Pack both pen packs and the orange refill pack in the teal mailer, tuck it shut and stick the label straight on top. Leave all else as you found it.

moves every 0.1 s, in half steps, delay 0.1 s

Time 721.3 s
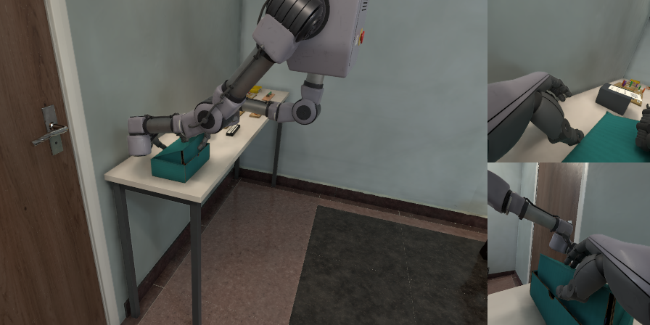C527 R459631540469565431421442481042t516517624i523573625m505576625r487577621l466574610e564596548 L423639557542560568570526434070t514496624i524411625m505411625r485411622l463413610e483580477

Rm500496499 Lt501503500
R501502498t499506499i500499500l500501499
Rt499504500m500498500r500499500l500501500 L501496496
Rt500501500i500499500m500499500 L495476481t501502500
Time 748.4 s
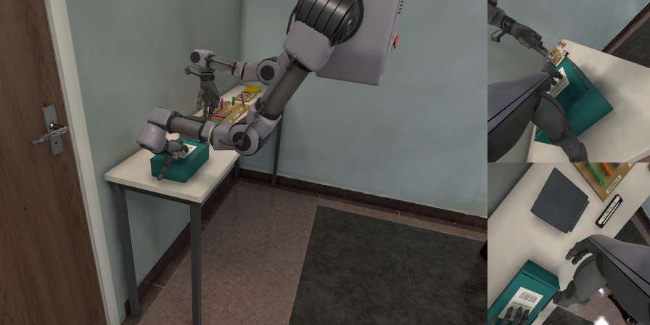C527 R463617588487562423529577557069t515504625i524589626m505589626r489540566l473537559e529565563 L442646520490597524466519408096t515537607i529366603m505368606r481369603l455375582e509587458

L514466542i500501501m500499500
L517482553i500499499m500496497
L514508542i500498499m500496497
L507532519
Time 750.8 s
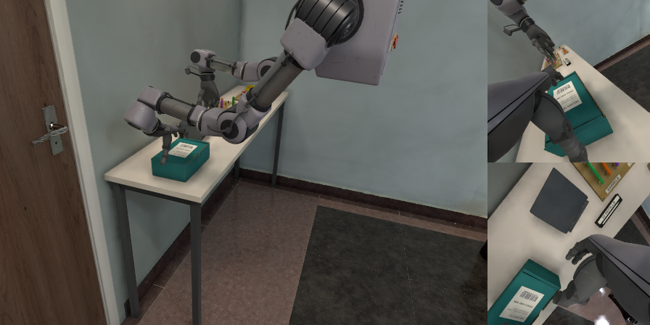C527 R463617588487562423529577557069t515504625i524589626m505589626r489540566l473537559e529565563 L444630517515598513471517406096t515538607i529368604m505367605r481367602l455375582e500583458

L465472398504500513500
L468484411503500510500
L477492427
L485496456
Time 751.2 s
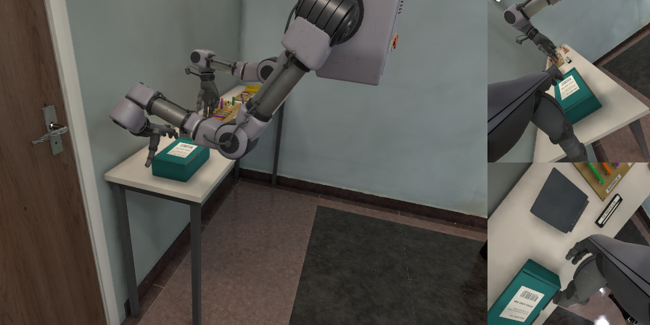C527 R463618588487562423529577557069t515504625i524589626m505589626r489540566l473537559e529565563 L437625498507599516470517406096t515538607i529368604m505367605r481367602l455375582e498585443

L492500479
hold
hold
hold
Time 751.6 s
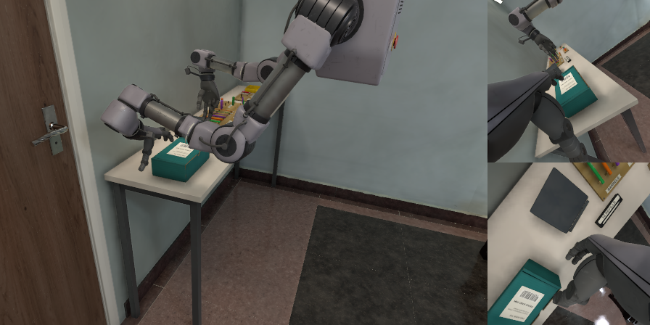C527 R463617588487562423529577557069t515504625i524589626m505589626r489540566l473537559e529565563 L435624494507599516470517406096t515538607i529368604m505367605r481367602l455375582e497584441

hold
hold
hold
hold
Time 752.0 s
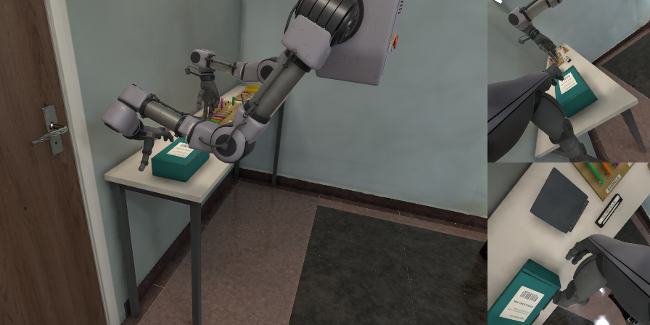C527 R463617588487562423529577557069t515504625i524589626m505589626r489540566l473537559e529565563 L435624494507599515470517406096t515538607i529368604m505367605r481367602l455375582e497584441

hold
hold
hold
hold
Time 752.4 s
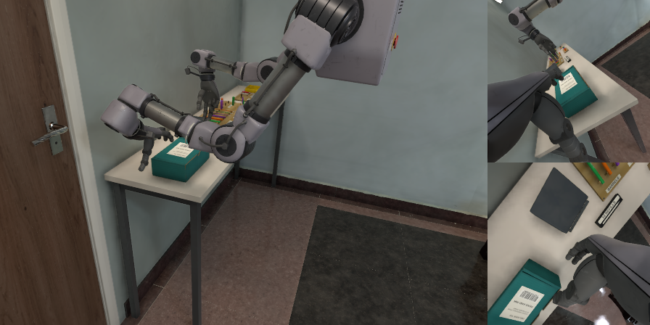C527 R463617588487562423529577557069t515504625i524589626m505589626r489540566l473537559e529565563 L435624494507599515470517406096t515538607i529368604m505367605r481367602l455375582e497584441

done
